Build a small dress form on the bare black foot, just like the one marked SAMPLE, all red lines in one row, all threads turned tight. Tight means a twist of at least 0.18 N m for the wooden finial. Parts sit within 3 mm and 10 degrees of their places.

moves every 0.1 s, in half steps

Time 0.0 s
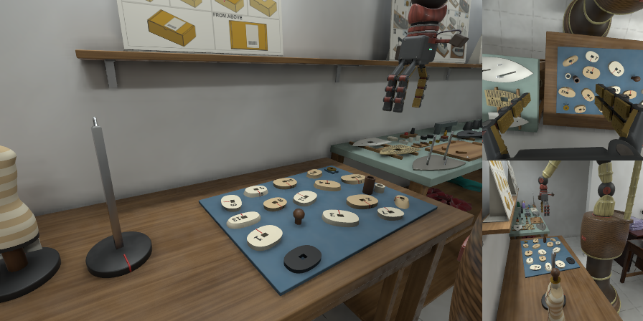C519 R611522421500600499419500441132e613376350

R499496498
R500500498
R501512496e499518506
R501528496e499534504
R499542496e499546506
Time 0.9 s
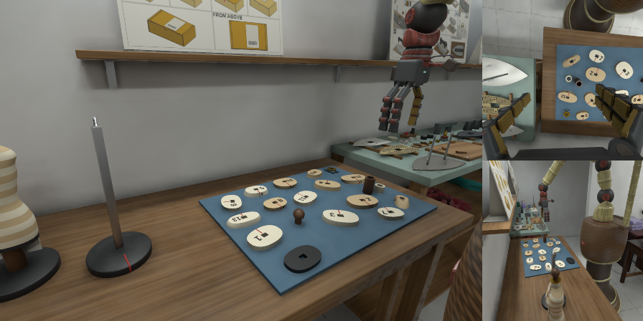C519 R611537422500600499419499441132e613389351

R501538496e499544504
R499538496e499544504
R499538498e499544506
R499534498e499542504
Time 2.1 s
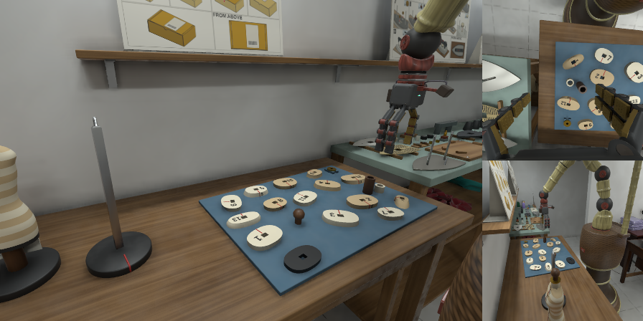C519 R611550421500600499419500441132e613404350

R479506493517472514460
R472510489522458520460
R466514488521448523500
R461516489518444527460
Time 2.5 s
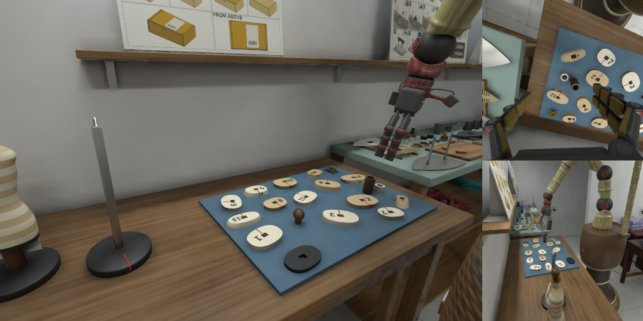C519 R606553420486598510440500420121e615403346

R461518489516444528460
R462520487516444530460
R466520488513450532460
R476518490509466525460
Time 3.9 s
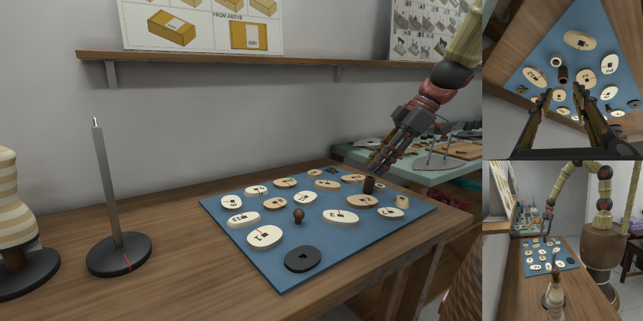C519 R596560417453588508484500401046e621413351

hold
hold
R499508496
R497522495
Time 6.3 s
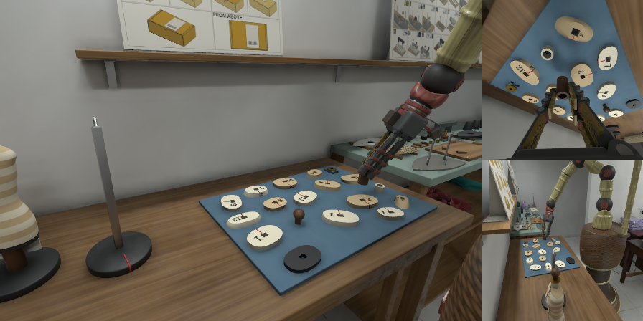C519 R587561413454588506487500401027e616414347

R394440451500490502500
R391442450500488502500
R391442450500488502500
R391444450500488502500
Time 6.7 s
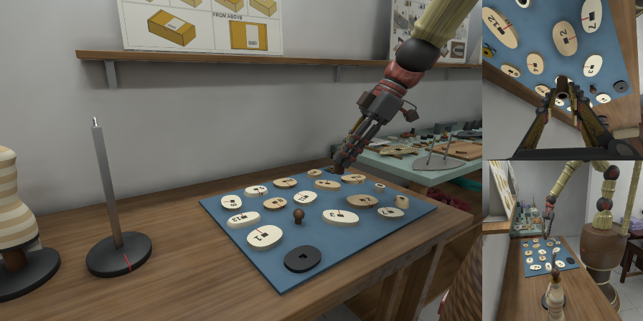C519 R564549403454589503495501400027e607406335

R389446447497488503500
R389444449497488503500
R391444450499488504500
R391444450500488502500
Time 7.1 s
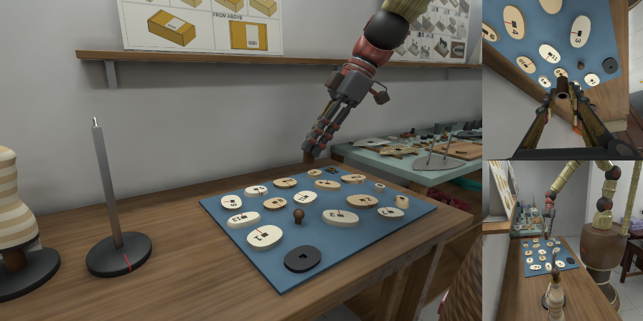C519 R540538392454589499503500400027e600401326

R391446450500488502500
R391446450499488504500
R391446450497488503500
R391444450498490501500
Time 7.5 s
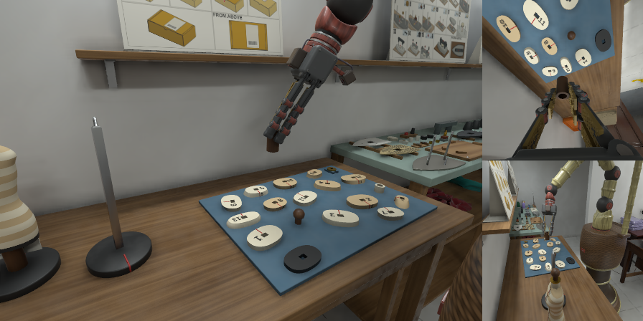C519 R516527382454589495511500401027e595398320

R391446450500490502500
R391444450499488504500
R392446450497488503500
R392446452498488501500
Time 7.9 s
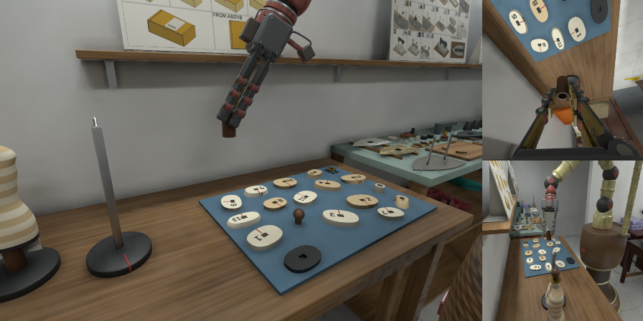C519 R492516372455589491519500402027e588396318

R391446450500488502500
R391446450499488504500
R392446450499488504500
R392446450500490502500
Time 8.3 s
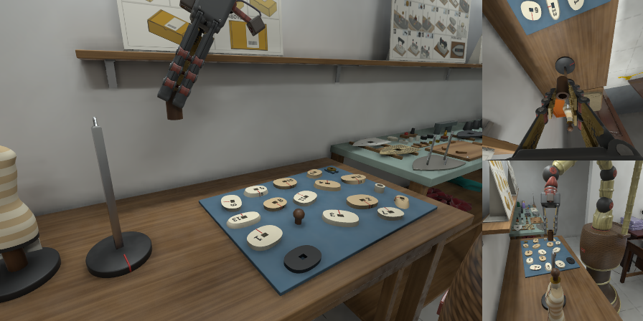C519 R468506361455589487528500404027e578397318

R392448450500490502500
R402456454500490502500
R416464462499490504500
R440476474499494504500
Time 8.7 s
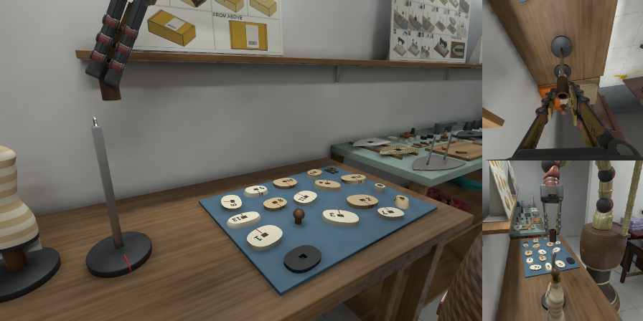C519 R446497352457589484534500406027e566401318

R465488484500496502500
R485494492
hold
hold
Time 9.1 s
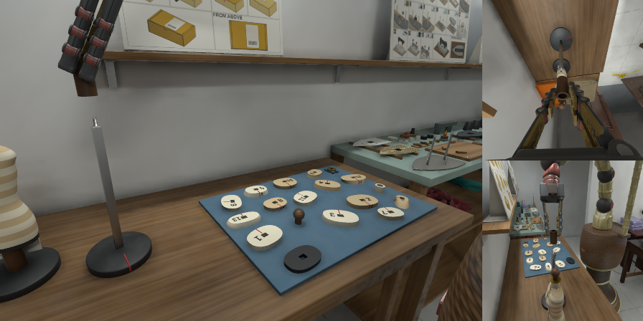C519 R440496350457588483536500407027e563402319

R504498499
hold
hold
R504496501
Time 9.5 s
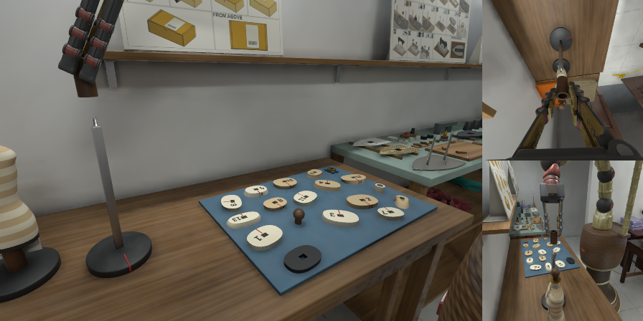C519 R440496349456588483536500407027e563402319

R506494501
hold
hold
hold
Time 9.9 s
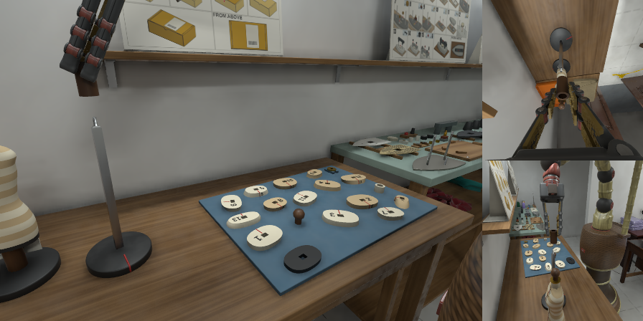C519 R441496350456588483536500407027e563402319

R504510501
R507520504
R507524504
R505516503500500502500
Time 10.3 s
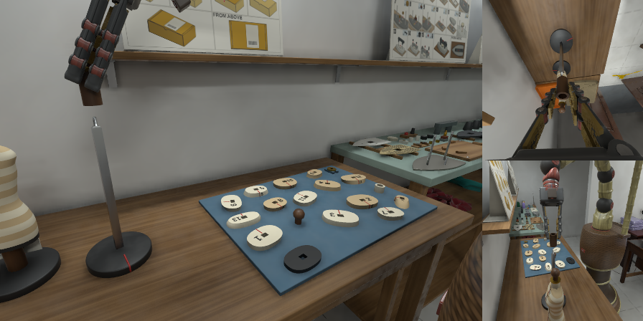C519 R441500350456588483536500407027e562403319

R504516501
R504516501
R504518501
R504518499
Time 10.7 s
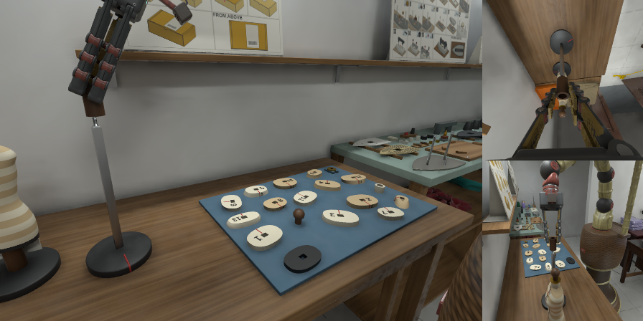C519 R441504351456588483536500407027e561404320

R504518499
R502520499
R502530500
R502544500
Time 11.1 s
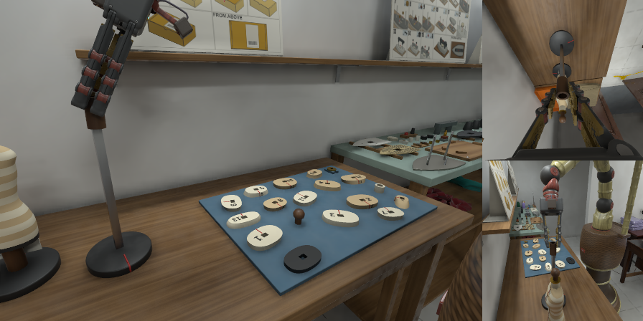C519 R441510351456588483536500407027e560406321

R504566499
R504582499
R506594499
R504590501
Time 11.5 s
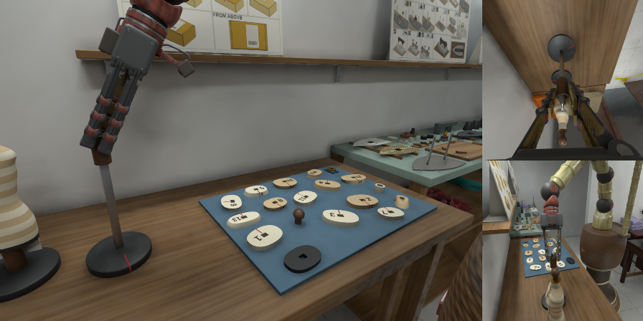C519 R441527351456588483536500407027e554412323

R504588501
R502586500
R502588499
R502588499
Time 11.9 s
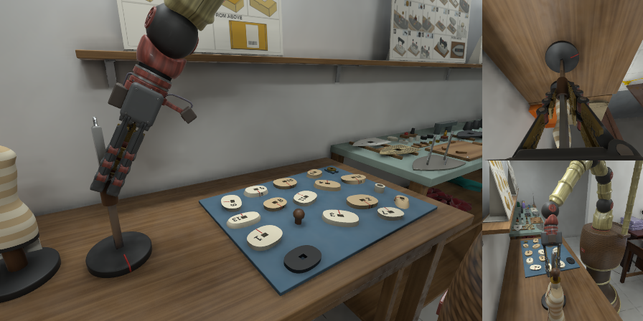C519 R441547351456588483536500407025e548421326

R504584499
R504576501
R504558501
R502542500500500502515
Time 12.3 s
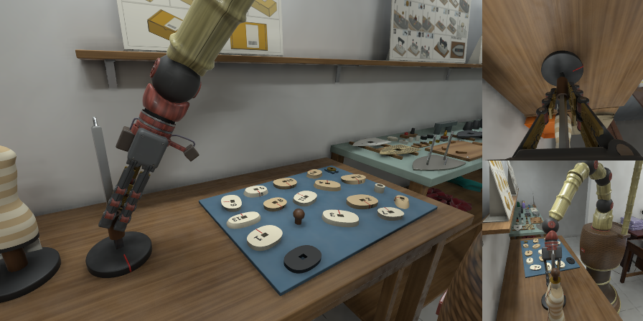C519 R442564351456588483536500407025e542431329

R502524499
R504514499
hold
hold
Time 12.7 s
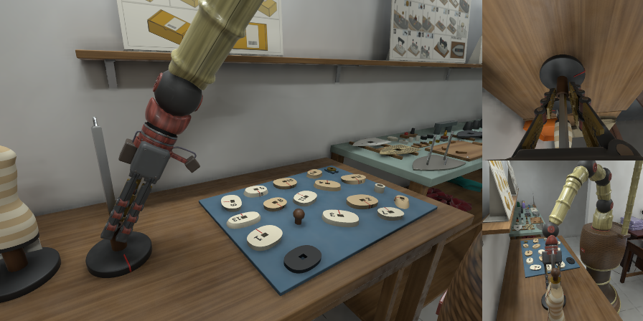C519 R442569351456588482537500407034e541434330

hold
hold
hold
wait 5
R502474499
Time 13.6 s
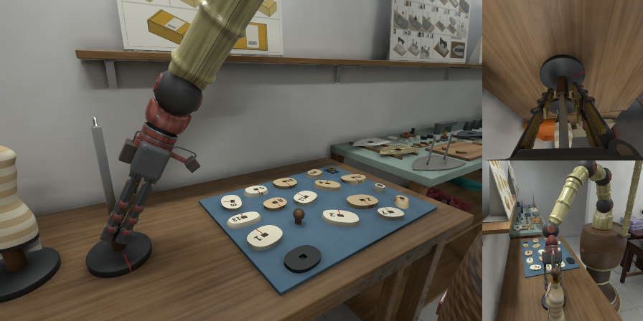C519 R442568351456588482536500407040e541434330

R502448499
R502414499
R504392499
R502374500
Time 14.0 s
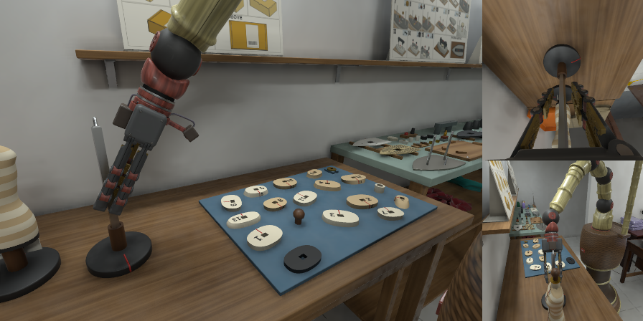C519 R442550350455588483536500407040e546424327

R502370499
R502368499
R504372499
R504378501
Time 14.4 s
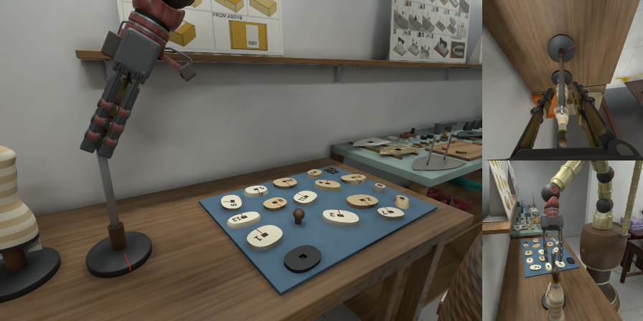C519 R442523350455588483536500407040e556411323

R504390501
R510416500501498496500
R523448497502498492525
R548488495506496485500
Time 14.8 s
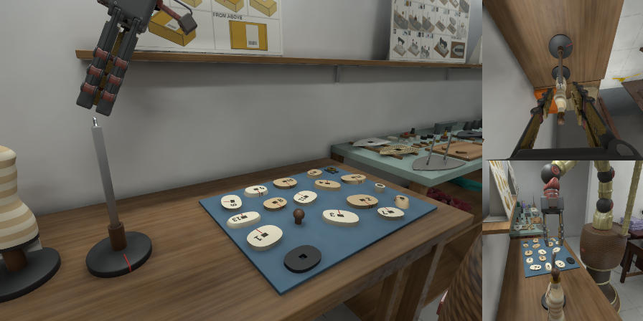C519 R445508350459590484537500407040e561405320

R571522494509494479500
R592548493512492476500
R604562493512490476500
R610568493512490476500
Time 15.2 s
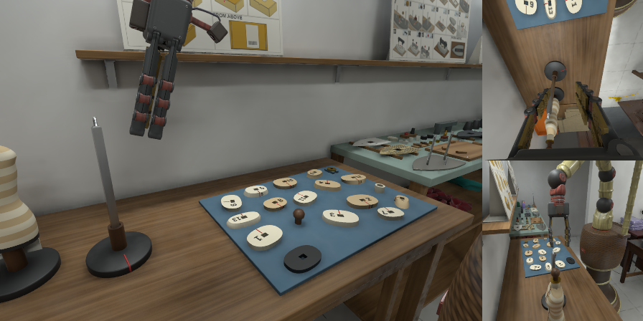C519 R465519349476596489543500410061e566402317

R610572493512490476500
R609572492511490478500
R607574492511490478500
R606574494511490478500
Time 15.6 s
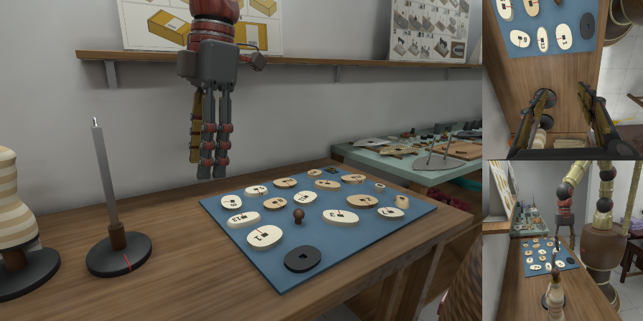C519 R487535347492600496550500413065e570402315

R606574494511490478500
R609574492513490480500
R607574492513490480500
R607574492515490479500
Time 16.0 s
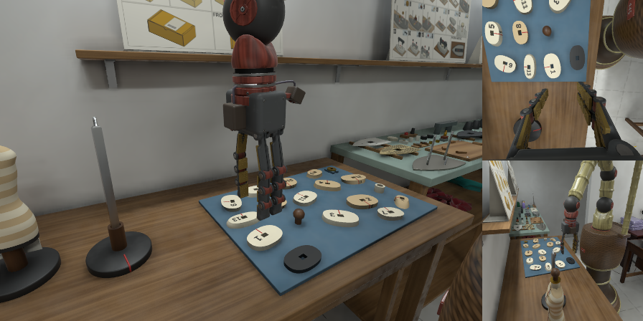C519 R510551345506600504556500417065e570403314

R602574495516492477500
R588564494515492479500
R571554496515494481500
R550542497511496486500
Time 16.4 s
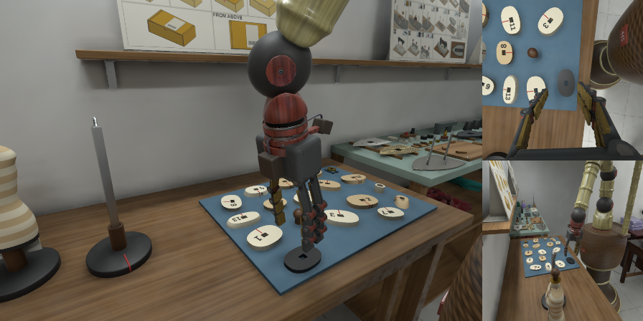C519 R527565344520597515561500420065e566408313

R531530497506498491500
R515514497
hold
hold
hold
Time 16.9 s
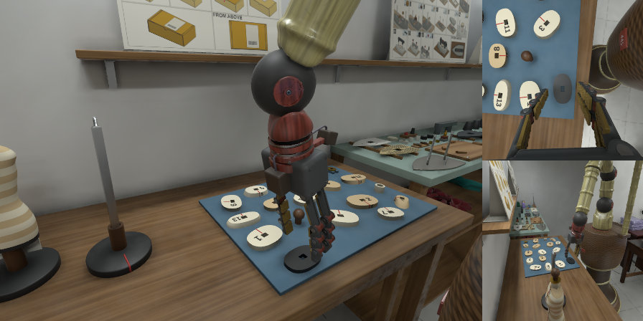C519 R529568344523596517561500421065e564411314

R504510501
R505524503500502500500
R506532501
R504532501500502500480
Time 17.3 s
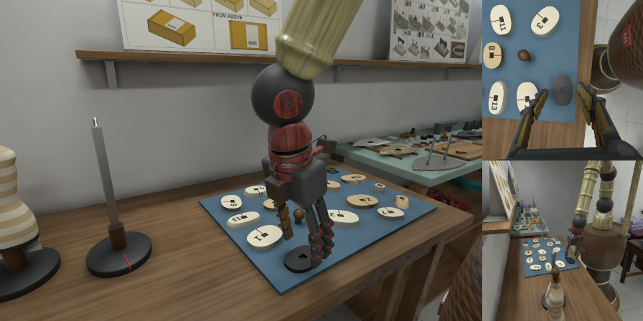C519 R530573344523596517560499420065e561414315

R502524500
R502514499
R502506499
hold
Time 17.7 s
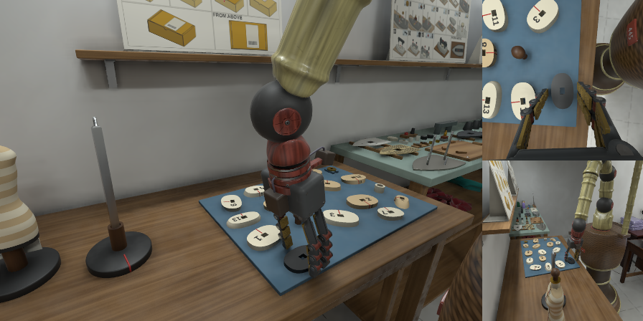C519 R530577344523596517560500420063e558417316

hold
hold
hold
hold
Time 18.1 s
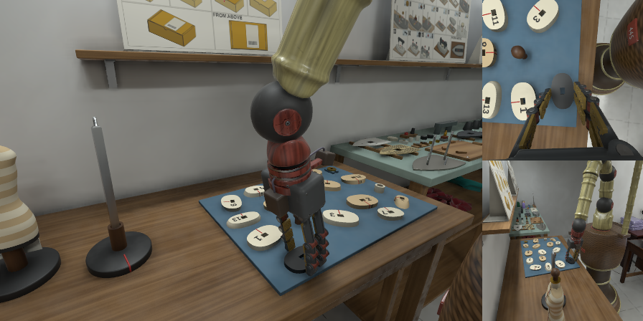C519 R530577344523596517560500420051e558417316

hold
R500476500
R492452500
R467430501
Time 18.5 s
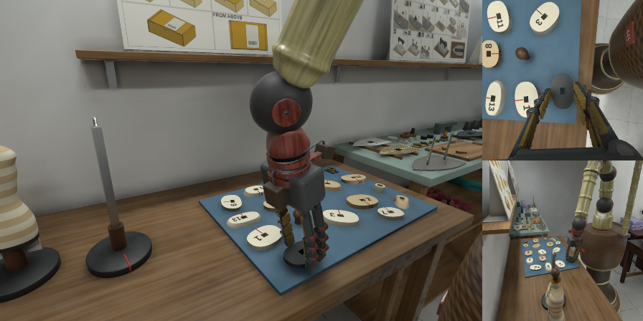C519 R529574345523596517560500420051e561414315

R442418501500498500500
R423412503
R418412501
R413414502
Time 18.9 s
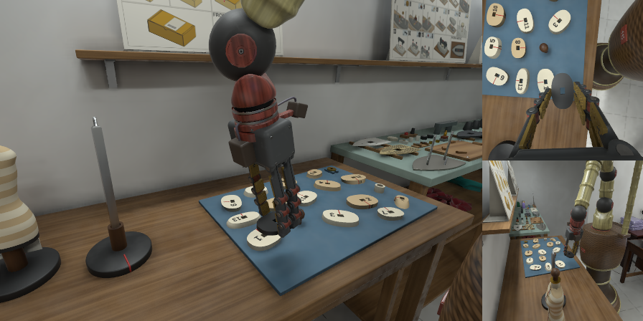C519 R514555345523596517561500421051e563408312

R413414502500498500500
R413416502
R411416504500498500500
R409418503
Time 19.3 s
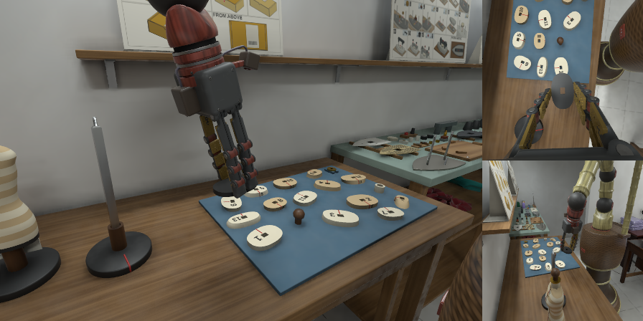C519 R494537346523596518562500421051e559406311

R409420503500498502500
R409420503
R409420503500498500500
R407422503
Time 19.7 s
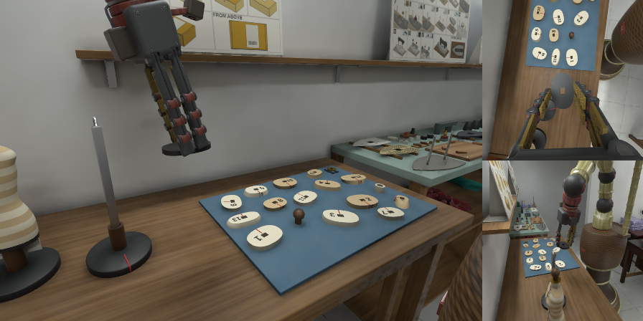C519 R474521347523596517563499422051e551408311

R407424503502498500500
R404430504501498502500
R404440504500498502500
R410466506500498502500
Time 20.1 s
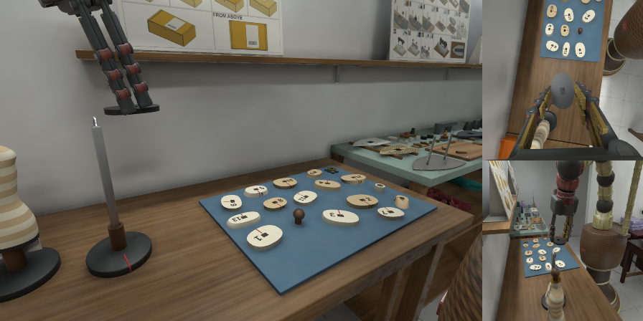C519 R453506348523596518564499423051e538416312

R421494506
R446512504
R469518501
R490510500
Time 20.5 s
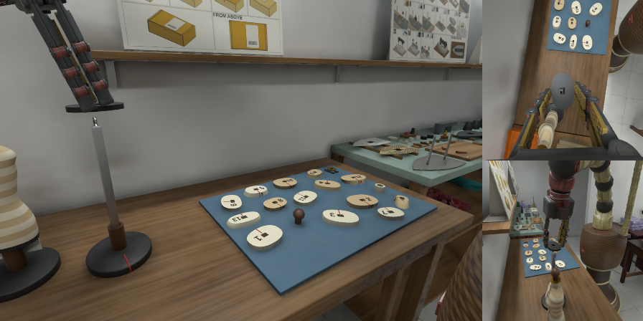C519 R440507349522596518564499423051e528427314

hold
hold
hold
hold
